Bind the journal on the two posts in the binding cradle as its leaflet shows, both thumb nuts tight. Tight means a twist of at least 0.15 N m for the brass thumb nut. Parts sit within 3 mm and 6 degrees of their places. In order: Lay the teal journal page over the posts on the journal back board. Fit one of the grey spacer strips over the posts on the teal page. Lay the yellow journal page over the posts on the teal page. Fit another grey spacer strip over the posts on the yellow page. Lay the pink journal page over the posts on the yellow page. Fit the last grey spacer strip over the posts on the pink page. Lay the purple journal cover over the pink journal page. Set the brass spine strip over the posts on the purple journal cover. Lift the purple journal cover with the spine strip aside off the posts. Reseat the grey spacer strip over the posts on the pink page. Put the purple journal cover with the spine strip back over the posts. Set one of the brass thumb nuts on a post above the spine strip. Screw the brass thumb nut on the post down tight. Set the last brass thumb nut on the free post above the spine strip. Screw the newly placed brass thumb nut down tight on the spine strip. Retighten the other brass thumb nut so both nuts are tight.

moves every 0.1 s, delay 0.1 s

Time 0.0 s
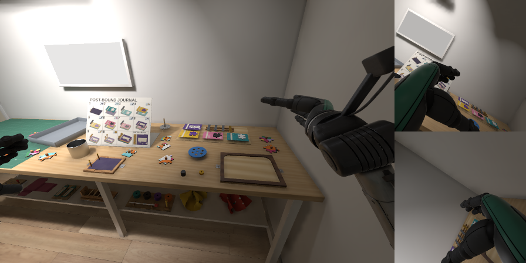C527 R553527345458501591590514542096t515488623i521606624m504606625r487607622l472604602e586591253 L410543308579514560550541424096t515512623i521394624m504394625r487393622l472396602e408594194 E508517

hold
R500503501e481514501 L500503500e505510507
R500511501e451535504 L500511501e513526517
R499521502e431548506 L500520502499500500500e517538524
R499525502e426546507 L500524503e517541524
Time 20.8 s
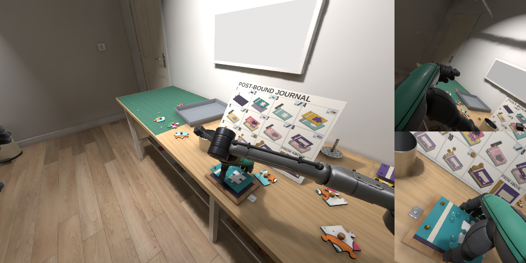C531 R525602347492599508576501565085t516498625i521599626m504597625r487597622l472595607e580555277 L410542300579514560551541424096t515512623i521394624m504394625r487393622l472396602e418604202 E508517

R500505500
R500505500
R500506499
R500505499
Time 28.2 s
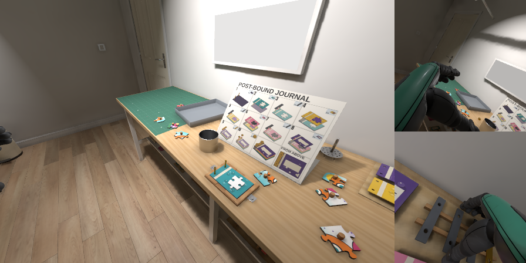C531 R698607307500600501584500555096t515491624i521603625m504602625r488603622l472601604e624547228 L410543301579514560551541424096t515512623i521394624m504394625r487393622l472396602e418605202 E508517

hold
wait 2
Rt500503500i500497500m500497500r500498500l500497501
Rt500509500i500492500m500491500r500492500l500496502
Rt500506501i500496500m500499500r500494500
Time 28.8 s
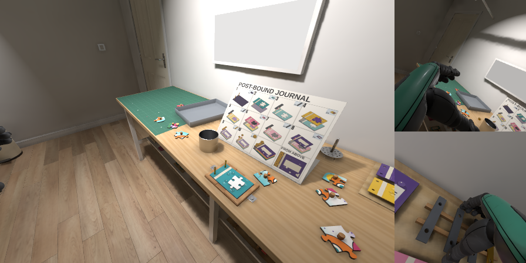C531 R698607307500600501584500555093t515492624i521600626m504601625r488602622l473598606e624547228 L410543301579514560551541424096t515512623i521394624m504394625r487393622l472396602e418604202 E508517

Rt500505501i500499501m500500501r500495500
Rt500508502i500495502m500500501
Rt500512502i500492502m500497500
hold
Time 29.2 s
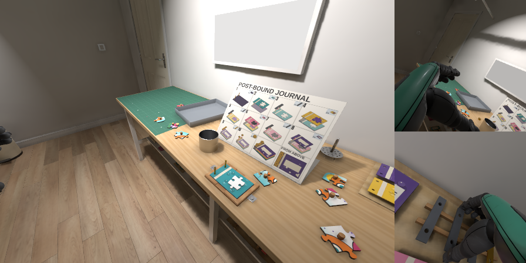C531 R698607307500600501584500555086t515497626i521599626m504598626r488595622l473596606e624547228 L410543301579514560551541424096t515512623i521394624m504394625r487393622l472396602e418604202 E508517

Rm500498500l500499500
Ri499490501r500499500
Rt501509501m500499500
Rm500499500
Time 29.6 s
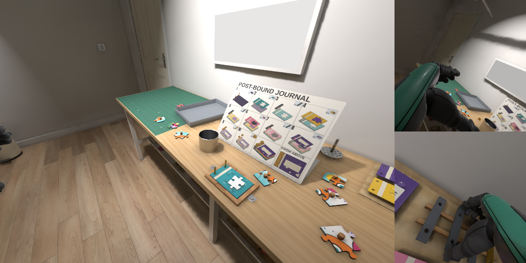C531 R698607307500600501584500555083t514499626i521599626m504595626r488595622l473592608e624547228 L410543301579514560551541424096t515512623i521394624m504394625r487393622l472396602e418604202 E508517

Rt502510501m500507500r500505500l500502499
Rt501511501r500506499l501502499
Rr500506499
Rm500507499r500505499
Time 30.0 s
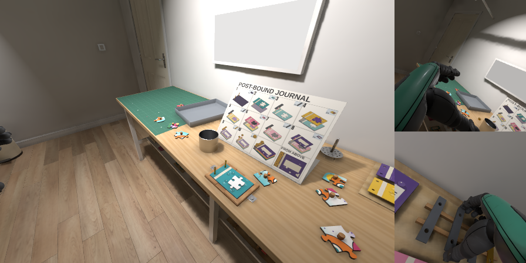C531 R698607307500600501584500555086t515499625i521599625m504601626r488599621l474591608e624547228 L410543301579514560551541424096t515512623i521394624m504394625r487393622l472396602e418604202 E508517

Rt500510501i500490502m500507499r500503500
Rl499502499
Rm500504500r500502500
hold
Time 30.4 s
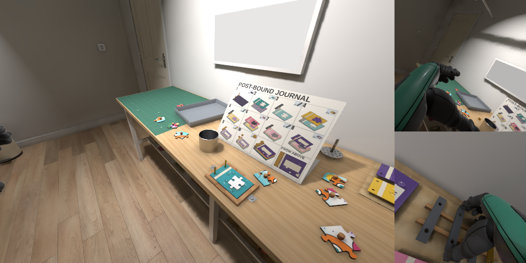C531 R698607307500600501584500555090t515499625i521599625m504608625r488603621l475590609e624547228 L410543301579514560551541424096t515512623i521394624m504394625r487393622l472396602e418604202 E508517

hold
hold
R500489500
R499478500
R494464501
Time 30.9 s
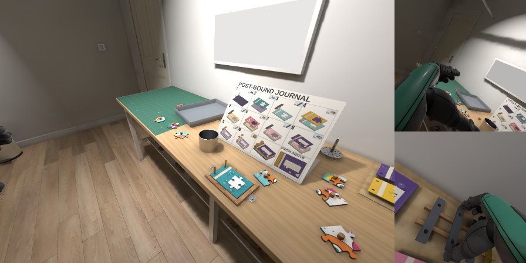C531 R698604307499600501584500555091t514499625i521599625m504610625r487605621l475590609e624546227 L410543301579514560551541424096t515512623i521394624m504394625r487393622l472396602e418604202 E508517

R486458502
R471464504
R457477506
R448489507
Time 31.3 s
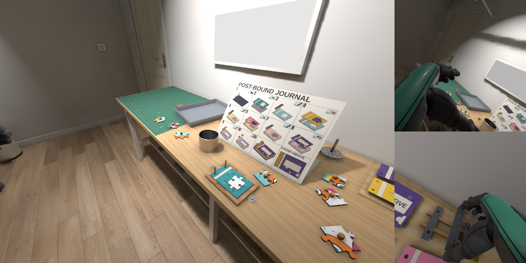C531 R689589308500600501584499555091t514499625i521599625m504610625r487605621l475590609e626542221 L410543301579514560551541424096t515512623i521394624m504394625r487393622l472396602e418604202 E508517

R445496507
R444499507
R443499508
R443499508
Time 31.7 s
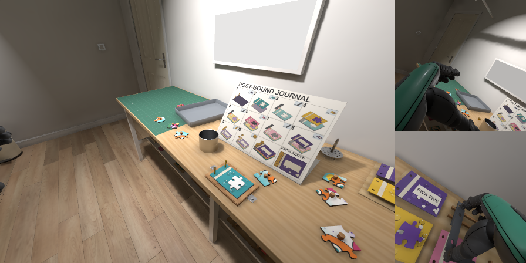C531 R667587311501600501584499555091t514499625i521599625m504610625r487605621l475590609e627541213 L410543301579514560551541424096t515512623i521394624m504394625r487393622l472396602e418604202 E508517

R444500507
R444500507499499502500
R444499508
R443499508
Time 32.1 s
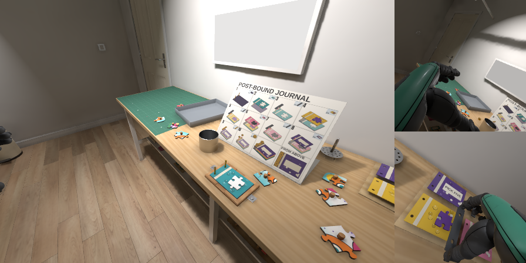C531 R644586314500600501583500555091t514499625i521599625m504610625r487605621l475590609e627541213 L410543301579514560551541424096t515512623i521394624m504394625r487393622l472396602e418604202 E508517

R443499508e499501518
R444499508e498500521
R445498509499499500500e497501525
R445500510e495503530
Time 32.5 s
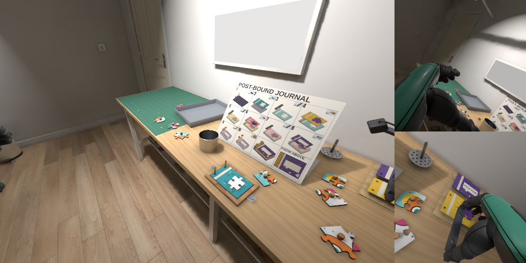C531 R620586317499600501583500555091t514499625i521599625m504610625r487605621l475590609e626541219 L410543301579514560551541424096t515512623i521394624m504394625r487393622l472396602e418605202 E508517

R445499512
R446499514
R446499515
R447499517e484503541
